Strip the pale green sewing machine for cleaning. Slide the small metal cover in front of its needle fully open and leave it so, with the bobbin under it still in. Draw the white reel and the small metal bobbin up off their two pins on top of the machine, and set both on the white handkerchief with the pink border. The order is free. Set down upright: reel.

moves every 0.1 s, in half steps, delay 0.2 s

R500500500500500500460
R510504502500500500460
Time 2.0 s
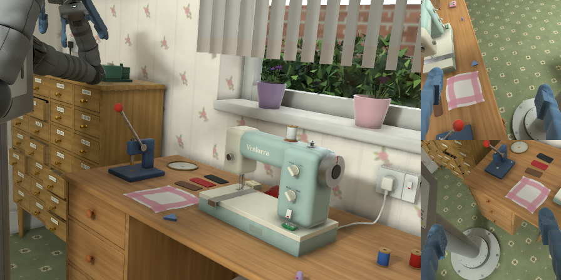C512 R419500520501568573600502498124e404529435 L397506629544562435411525463124e383539709

R525508507500502500460
R549516513500504500500
R571522521500508500500
R593530525502518499460
R614536531502528499473e520520520
R629540533502536496500e524524524
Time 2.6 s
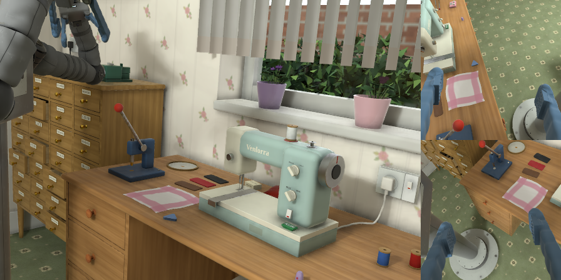C512 R425502522502568573600502496086e406530436 L397506629544562435411525463124e383539709

R636542535502542496500e526526530
R639544535502544496500
R642544536502546496500
R642544536503546495500
R642544536503546495500
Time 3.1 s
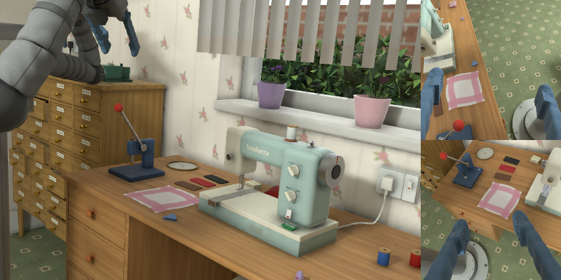C512 R448510528518567572597501475059e410534440 L397506629545562435411525463124e383539709

R642544536503546495500e535526546
R642544536503546495500e539526554
R642544536503548495500e541524560
R641544534502548496500e541520562
R641544534502548496500
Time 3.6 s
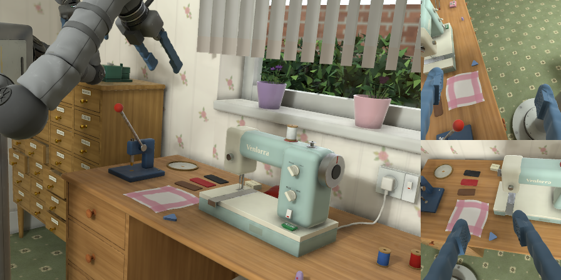C512 R476518535540566564585500448059e417538448 L397506629545562435411525463124e383539709

R641542534502546496500
R641542534503546495500e538494559
R641542534503546495500e536476551
R639544533503546495500e535458546
R639544533503546495500e537446552
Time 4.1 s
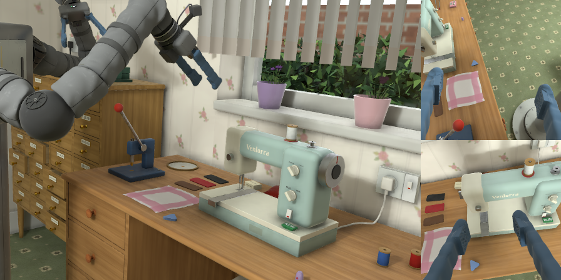C512 R503527542558564550566500425059e425540461 L397506629545562435411525463124e383539709

R637544532503546495500e540442561
R637546532503546495500e540438574
R630546530503542495500e540442582
R620546526502536496500e535448586
R603544522502528496500e527458583
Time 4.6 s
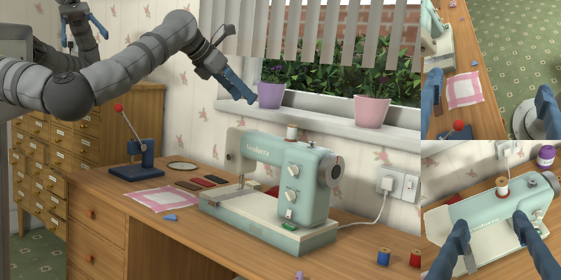C512 R529536549572562532541500409059e432531472 L397506629545562435411525463124e383539709

R588540519e520468575
R571536515500510497500e515482563
R555532511500506497500
R535522507
R520514504
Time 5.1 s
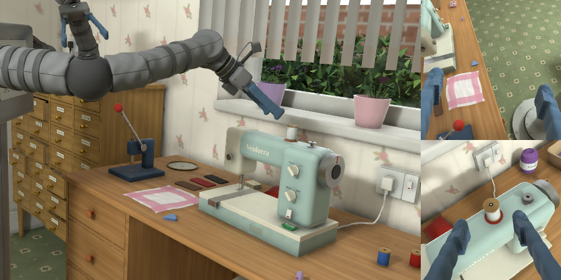C512 R549545554577561519524500403059e437523487 L397506629545562435411525463124e383539709

hold
hold
hold
R503502500
R514516504
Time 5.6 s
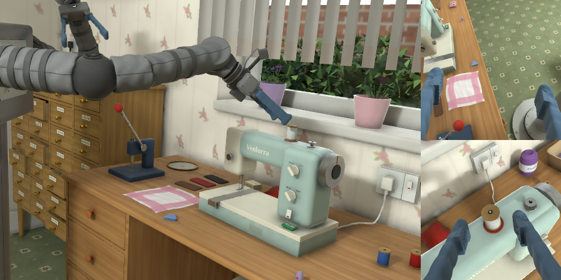C512 R554548555578560518523500403059e438523492 L397506629544562435411525463124e383539709

R527534506
R540546510
R547550512
R543544510
R536534508
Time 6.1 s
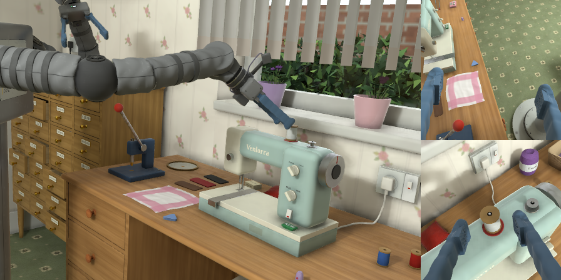C512 R557552555578560518523500403059e439525496 L397506629544562435411525463124e383539709

R522520504
hold
hold
hold
hold
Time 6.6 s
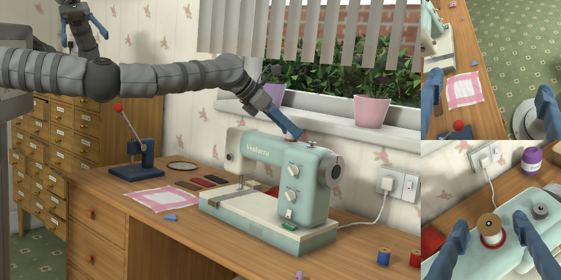C512 R563558557578560518523500403059e439526506 L397506629545562435411525463124e383539709

R500502500500500500462
hold
hold
hold
hold
